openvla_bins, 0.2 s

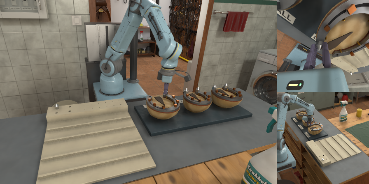R 128 -4 855, -3 89 45, -25 43 -87, 17. Base. Camera 486, 3 -90 -44

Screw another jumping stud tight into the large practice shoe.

126 126 129 126 204 167 0 128 128 128
